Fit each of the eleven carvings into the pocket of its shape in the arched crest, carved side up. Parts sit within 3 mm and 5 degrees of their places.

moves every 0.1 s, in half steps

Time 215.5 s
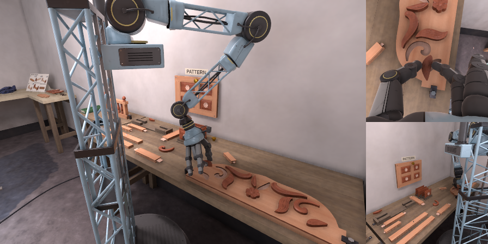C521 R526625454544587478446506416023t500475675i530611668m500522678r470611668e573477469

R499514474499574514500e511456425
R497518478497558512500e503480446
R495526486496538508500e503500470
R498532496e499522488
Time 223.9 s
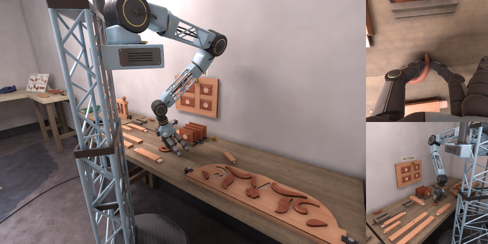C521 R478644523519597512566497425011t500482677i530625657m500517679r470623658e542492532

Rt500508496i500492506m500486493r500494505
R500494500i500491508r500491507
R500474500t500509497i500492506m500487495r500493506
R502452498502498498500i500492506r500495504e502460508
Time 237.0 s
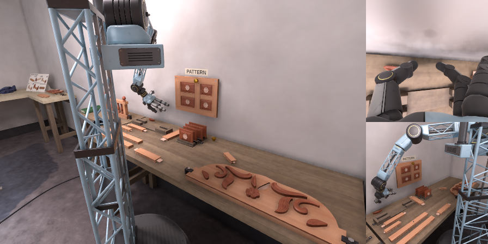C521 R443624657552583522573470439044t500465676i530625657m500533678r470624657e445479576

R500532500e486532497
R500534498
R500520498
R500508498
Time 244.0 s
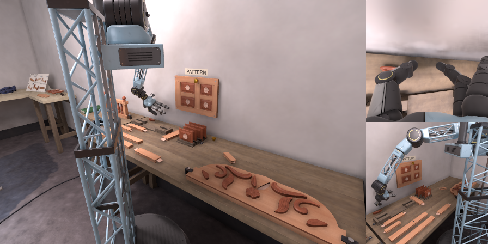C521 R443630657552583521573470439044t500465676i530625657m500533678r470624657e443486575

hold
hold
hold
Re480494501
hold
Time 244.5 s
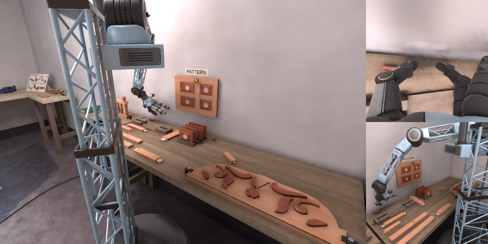C521 R443630657552583522573470439044t500465676i530625657m500533678r470624657e441485575

Re474490499
R502504498
R500514498
R502530496
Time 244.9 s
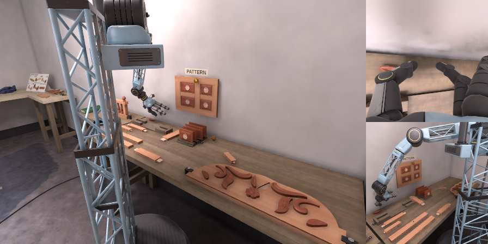C521 R443632657552583521573469439044t500465676i530625657m500533678r470624657e438485575

R500544498
R500544498e486548491
R500536498
R496520498
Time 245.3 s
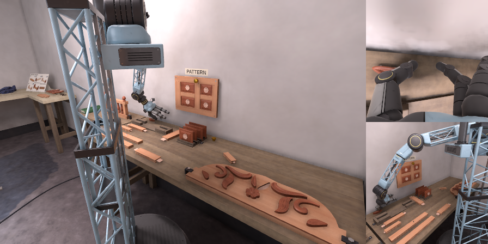C521 R443641657552583521573469439044t500465676i530625657m500533678r470624657e436495573

R490508496
R482502497
R476500495
R472500495
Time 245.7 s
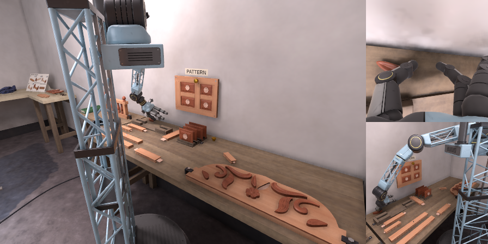C521 R439641656552583521573469439044t500465676i530625657m500533678r470624657e434496572

R470498495e472500497
R470498495e466498496
R470498495e470500495
R472500493e470504495
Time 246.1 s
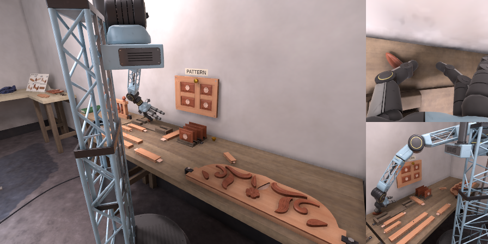C521 R432641655552583521573470439044t500465676i530625657m500533678r470624657e428496571

R472500495e468504494
R472498497e468502494
R478498495e470498493
R488494497
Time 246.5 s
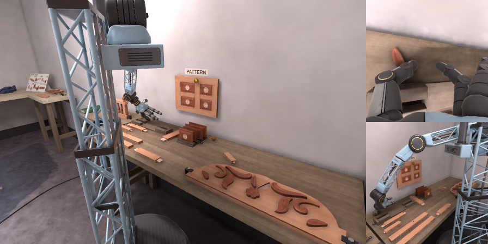C521 R427641654552582521573469439044t500465676i530625657m500533678r470624657e421496570

R500486500
R506474500
R506458500
R502452500
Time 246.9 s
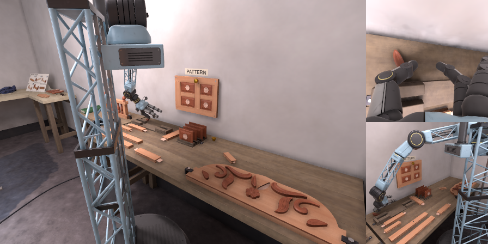C521 R428636655552583522573470439044t500465676i530625657m500533678r470624657e421490571

R500460500
R500476498
R500488500
hold
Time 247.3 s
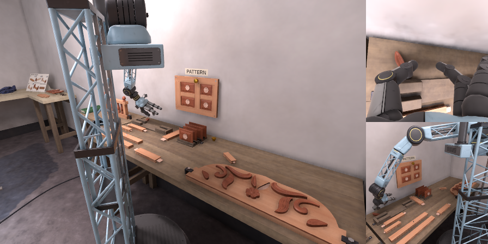C521 R428630655552583521573470439044t500465676i530625657m500533678r470624657e422483572

hold
hold
R500480500t500503500m500497500
R498458500500498500500t500501500m500498500
R488442511504490506500t500508498i500498502m500489497r500496503e498426504
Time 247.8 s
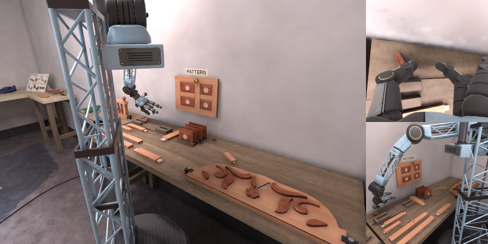C521 R428627655552582522573470439042t500466676i530625657m500532678r470624657e422479573

R477444517507480516500t500502500i500500499m500498500r500501500e504412506
R463464530509470526500t500504499i500500499m500496499r500501500
R460496538511462531500t500509498i500498502m500488497r500496504
R464534534509464530500t500500501i500503497m500500501r500501500
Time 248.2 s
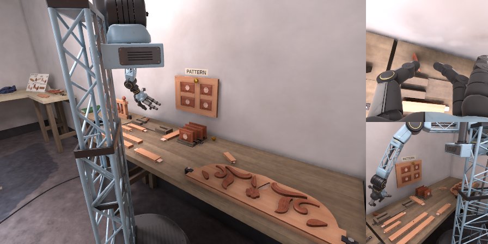C521 R420619661532587537588487455029t500472675i530620661m500524676r470624658e424464574

R471562521505474522500m500505502
R484566511503486512500i500505496
R494550504m500504501e496548498
R500526500
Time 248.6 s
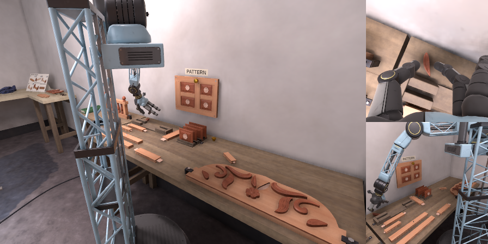C521 R416631665518589542594497466034t500470676i530623659m500528678r470624658e427474574

hold
hold
hold
R502514500
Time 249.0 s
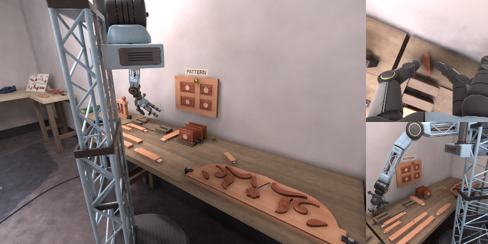C521 R416632665518589542594497466034t500470676i530625657m500528678r470624658e426475574

R504528502
R506542504
R504548504500502502500
R502544502
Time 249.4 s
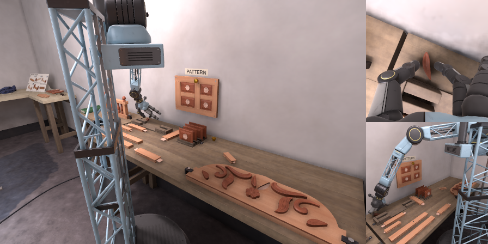C521 R417640665518589541594497466034t500470676i530625657m500528678r470624658e429484574

R502530502
R500514500
hold
hold
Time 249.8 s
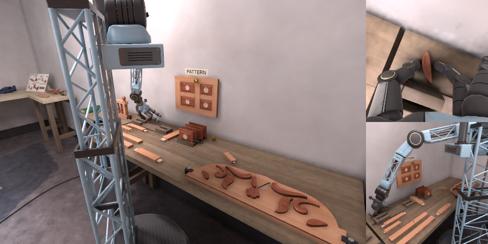C521 R417644665518589541594497465034t500470676i530625657m500528678r470624658e429489573

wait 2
Rt500504500m500497500
Rt500505500m500495500
Rt500505500
Rt500505500m500495500
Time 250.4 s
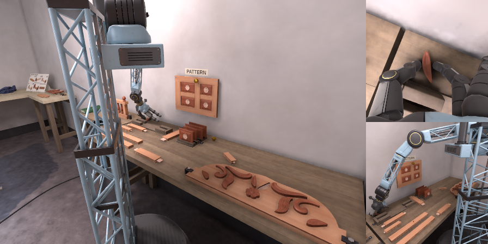C521 R417644665518589542594498466027t500474676i530625657m500524678r470624658e429489573

Rt500505500m500495500
Rt500505500m500495500
Rt500505500m500495500
Rt500501499i500499501m500497499r500501499
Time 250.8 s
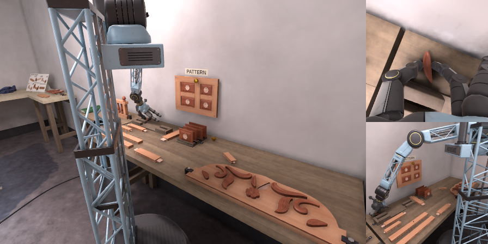C521 R417644665518589542594498466018t500478676i530625657m500520679r470624658e429489573

Rt500502499i500496503m500496498r500498502
Rt500504499i500494505m500494498r500496504
R500490498i500493505r500495504
R500470498i500492506
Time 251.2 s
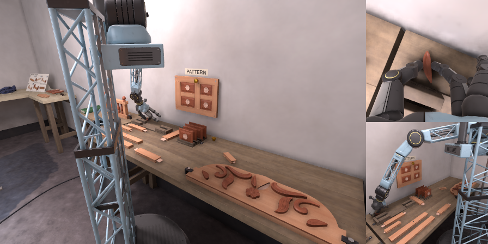C521 R417643665518589542594498465018t500478676i530618662m500520678r470619662e429488573

R502458498502498500500i500493505r500497503e486450505
R506458494504496500500i500495504r500495503e472444501
R507464486504494500500i500496503r500497502
R509466486504494502500r500500499
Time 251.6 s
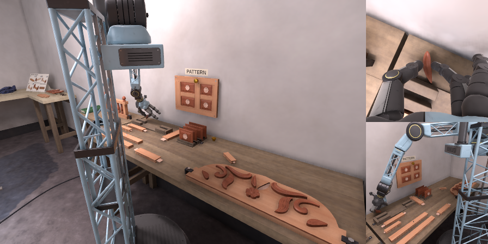C521 R418634664516588545595499469018t500479676i530611667m500520678r470611668e424476574

R511466485504496502500
R511466485504496500500e472454493
R513474481504496500500
R515484481506496500500
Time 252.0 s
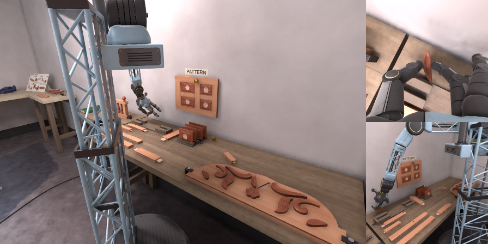C521 R420629661514587548596501472018t500479676i530611668m500520678r470611668e418467573

R515490483506496500500e538478508
R513492483504494502500e549482510
R509490484504494502500
R511490483506494502500
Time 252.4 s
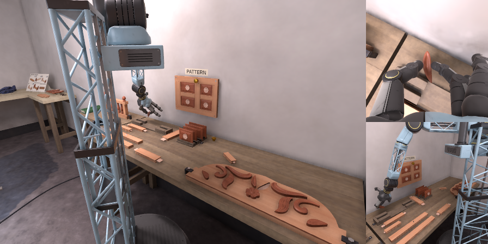C521 R423626657511585552597502476018t500479676i530611668m500520678r470611668e428463575

R511486485506494502500
R511492483504494502500
R511490483504494502500
R513490483506496502500
